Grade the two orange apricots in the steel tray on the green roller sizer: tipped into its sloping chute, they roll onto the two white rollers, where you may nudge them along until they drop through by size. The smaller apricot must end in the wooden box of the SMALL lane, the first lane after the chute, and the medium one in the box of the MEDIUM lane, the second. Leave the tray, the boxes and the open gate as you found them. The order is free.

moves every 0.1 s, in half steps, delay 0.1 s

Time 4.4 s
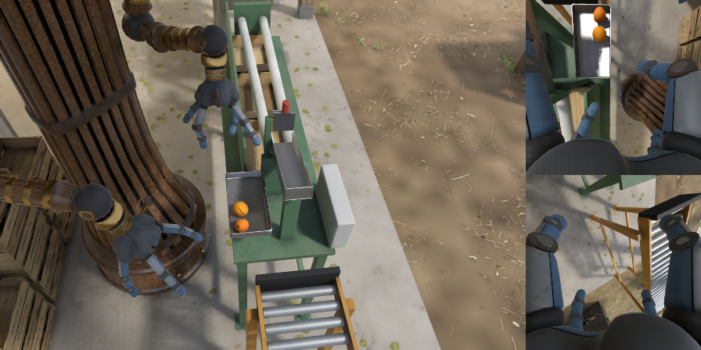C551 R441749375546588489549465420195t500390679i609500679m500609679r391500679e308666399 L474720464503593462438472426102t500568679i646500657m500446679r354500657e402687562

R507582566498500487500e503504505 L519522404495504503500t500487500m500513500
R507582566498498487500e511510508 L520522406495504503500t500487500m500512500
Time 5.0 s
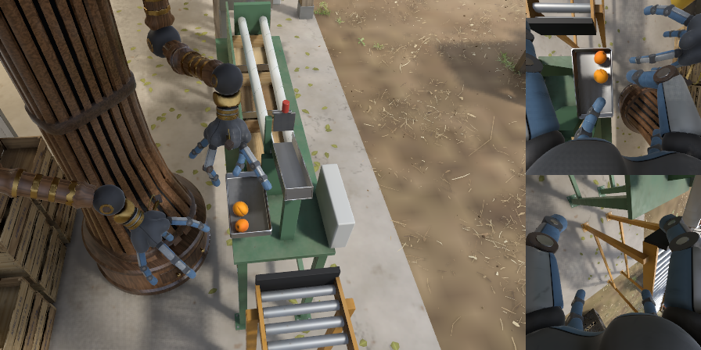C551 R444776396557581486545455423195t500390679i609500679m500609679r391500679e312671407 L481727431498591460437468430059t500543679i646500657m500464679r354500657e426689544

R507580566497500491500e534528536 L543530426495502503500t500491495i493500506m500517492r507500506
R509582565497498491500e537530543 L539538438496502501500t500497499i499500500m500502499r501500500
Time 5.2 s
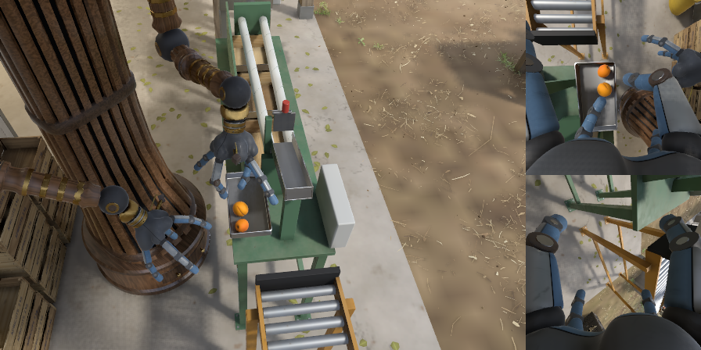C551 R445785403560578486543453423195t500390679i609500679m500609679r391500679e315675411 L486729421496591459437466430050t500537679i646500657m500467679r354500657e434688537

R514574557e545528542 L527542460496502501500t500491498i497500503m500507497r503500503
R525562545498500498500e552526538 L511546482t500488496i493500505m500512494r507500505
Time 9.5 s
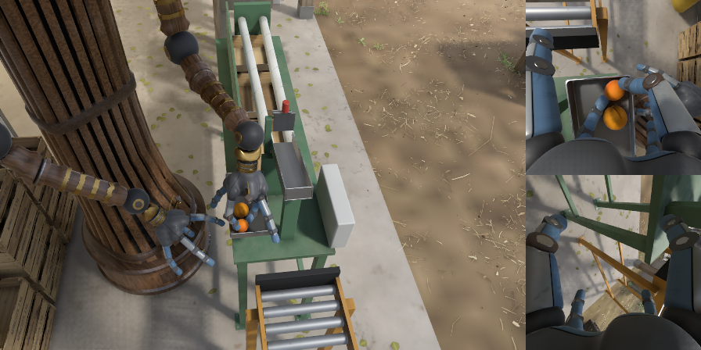C551 R454806417564575485541450424195t500390679i609500679m500609679r391500679e332684425 L492758413494590458435464433032t500526678i627500672m500474678r374500671e440686531

Lr509500504
L500500502i497500501r507500504
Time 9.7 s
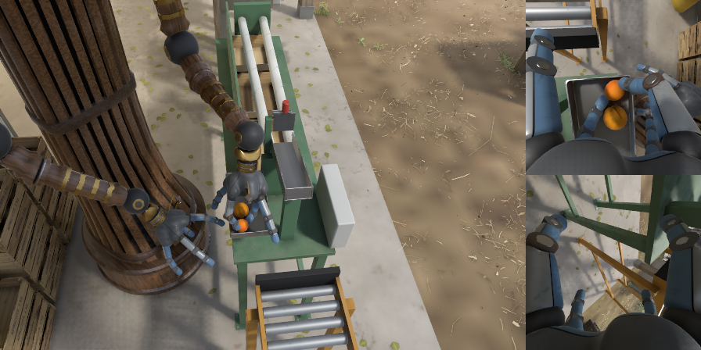C551 R454806417564575485541450424195t500390679i609500679m500609679r391500679e332684425 L492758413494590458435464433032t500526678i625500673m500474678r379500674e440686531

Li498500501
Li498500501
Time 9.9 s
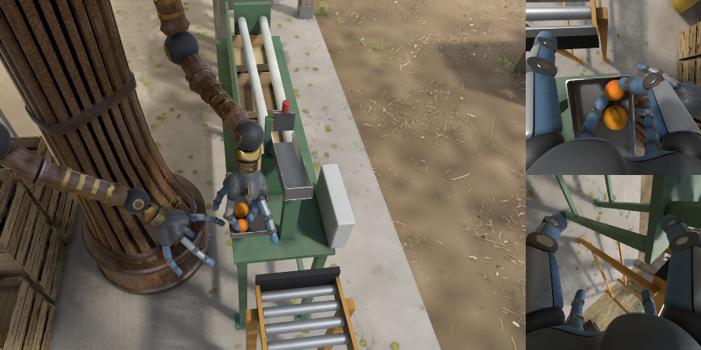C551 R454806417564575485541450424195t500390679i609500679m500609679r391500679e332684425 L492758413494590458435464433032t500526678i623500674m500474678r383500676e440686531

Li496500502
L500498502
L502490502
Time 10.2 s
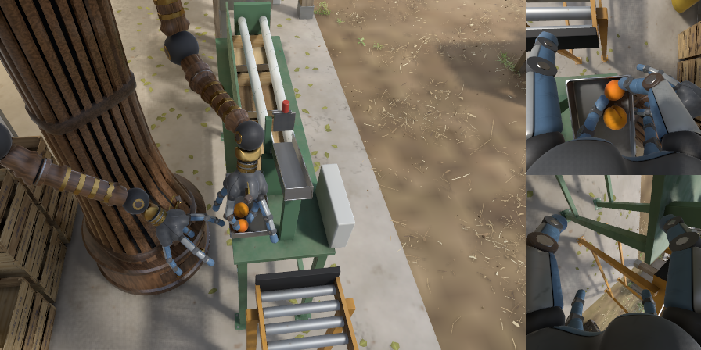C551 R454806417564575485541450424195t500390679i609500679m500609679r391500679e332684425 L492758413494590458435464433032t500526678i621500675m500474678r384500677e440686531

L503480505
L505466507i498500501
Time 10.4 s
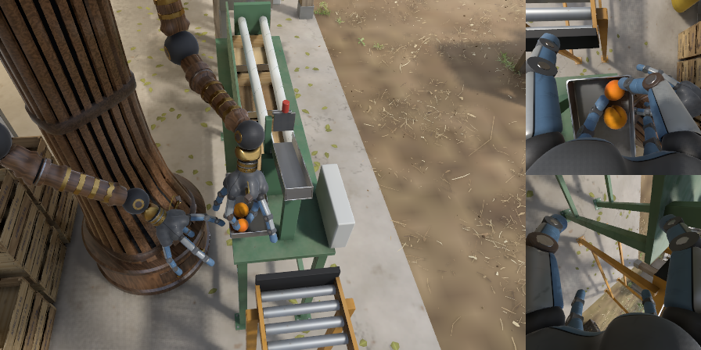C551 R454806417564575485541450424195t500390679i609500679m500609679r391500679e332684425 L492757413494590458435464433032t500526678i619500676m500474678r384500677e440686531

L505454505
L504440501498496498500
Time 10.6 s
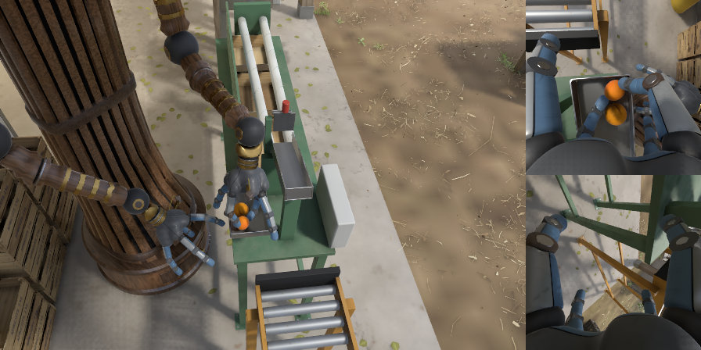C551 R454806417564575485541450424195t500390679i609500679m500609679r391500679e332684425 L492753414494590457435464433032t500526678i619500676m500474678r384500677e440686532

L502432498498492498500
L500440498498490498500
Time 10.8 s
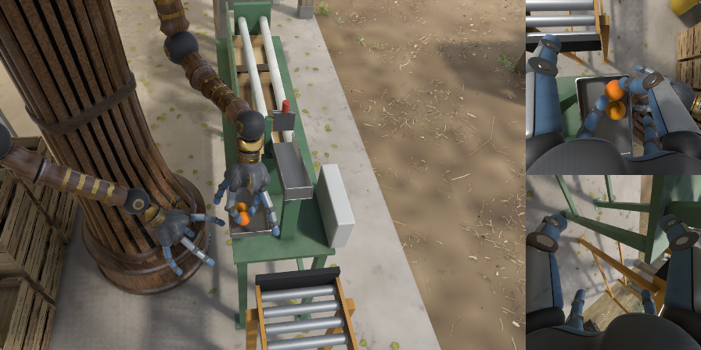C551 R454806417564575485541450424195t500390679i609500679m500609679r391500679e332684425 L493747414495590457435464433032t500526678i618500677m500474678r384500677e440686532

L501456496498492498500
L502478498
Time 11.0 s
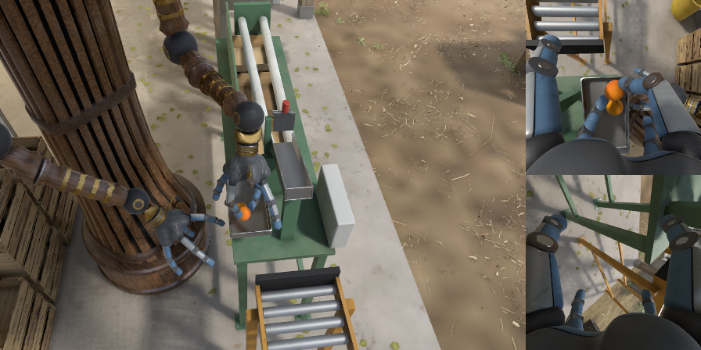C551 R454806417564575485541450424195t500390679i609500679m500609679r391500679e332684425 L493739413497590456438464431032t500526678i618500677m500474678r384500677e439686532

L502492500500498500500
hold
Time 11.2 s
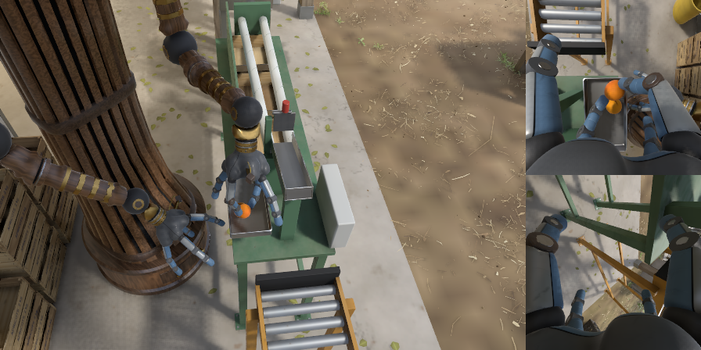C551 R454806417564575485541450424195t500390679i609500679m500609679r391500679e332684425 L493737413499590456438465430032t500526678i618500677m500474678r384500677e439686532

hold
L504476503498494500500
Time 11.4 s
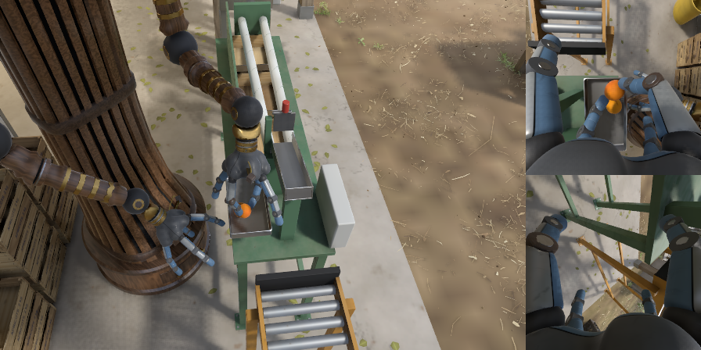C551 R454806417564575485541450424195t500390679i609500679m500609679r391500679e332684425 L494736413499590456439465429032t500526678i618500677m500474678r384500677e439686532

L511448504496488497500
L525430510495482495500
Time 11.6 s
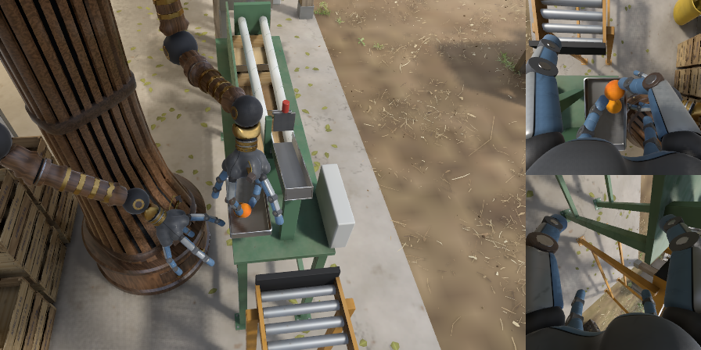C551 R454806417564575485541450424195t500390679i609500679m500609679r391500679e332684425 L494734413500590456440464428032t500526678i618500677m500474678r384500677e439686532

L535422518495478493500
L542420528495474493500
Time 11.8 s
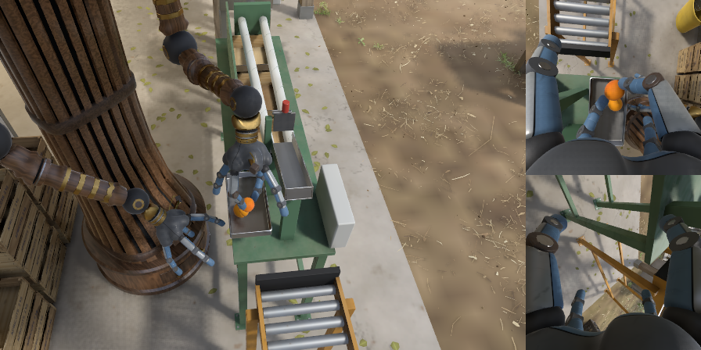C551 R454806417564575485541450424195t500390679i609500679m500609679r391500679e332684425 L497726414504589454445464425032t500526678i618500677m500474678r384500677e439686532

L546426536495472493500
L553434544493470493500
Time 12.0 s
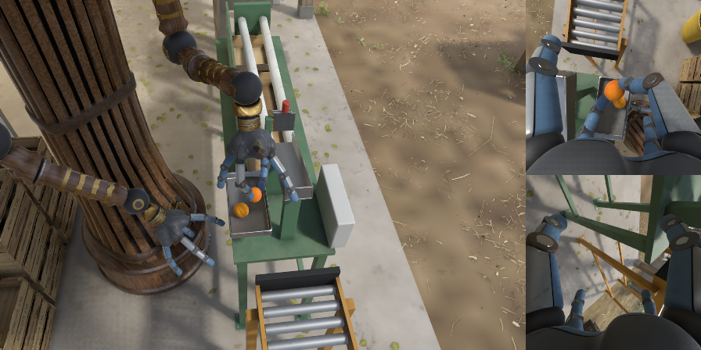C551 R454806417564575485541450424195t500390679i609500679m500609679r391500679e332684425 L502717416511588453451464421032t500526678i618500677m500474678r384500677e439686533

L559444549493470493500
L567464548493472493500
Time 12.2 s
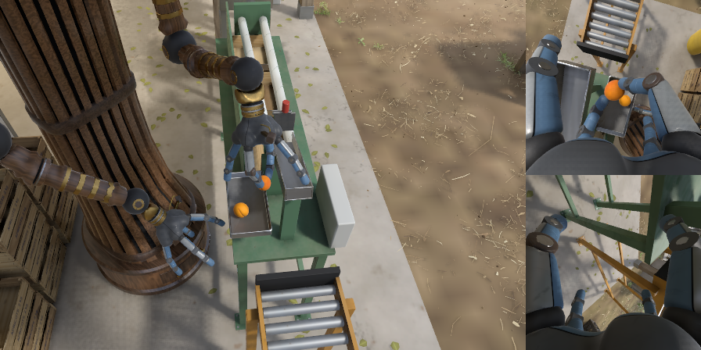C551 R454806417564575485541450424195t500390679i609500679m500609679r391500679e332684425 L508709421519586453460463416032t500526678i618500677m500474678r384500677e438687534

L573486545493472493500
L565520536495474493500
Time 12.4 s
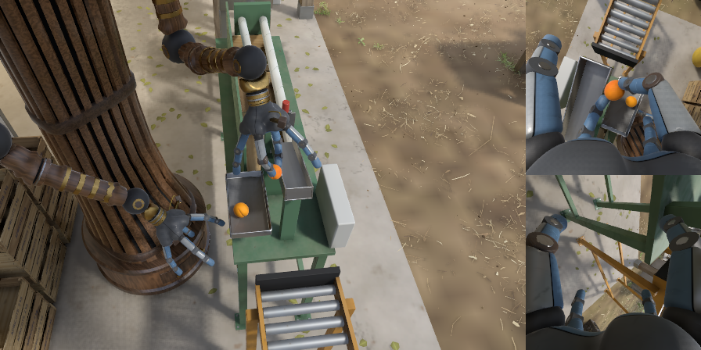C551 R454806417564575485541450424195t500390679i609500679m500609679r391500679e332684425 L516705426527584453468461413032t500526678i618500677m500474678r384500677e438687535

L547548522497478493500
L526552513499488496500
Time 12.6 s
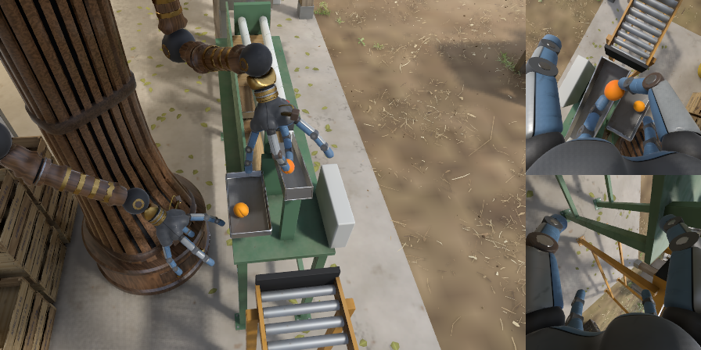C551 R454806417564575485541450424195t500390679i609500679m500609679r391500679e332684425 L524706430533582454476460411032t500526678i618500677m500474678r384500677e437687536

L509546508
L501540504
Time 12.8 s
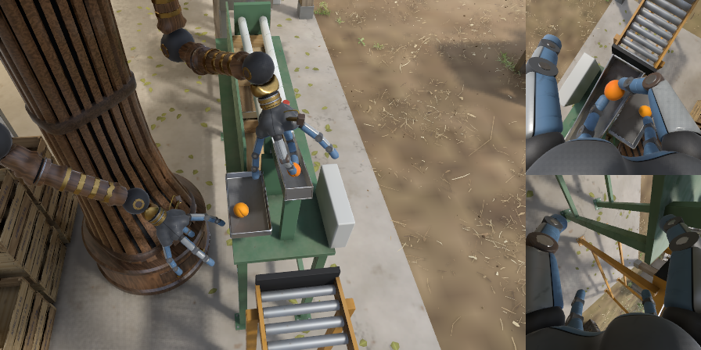C551 R454806417564575485541450424195t500390679i609500679m500609679r391500679e332684425 L527712432537582456481460410032t500526678i618500677m500474678r384500677e436688537

L500532502t500495498m500506498
L498522502t500498499m500502499
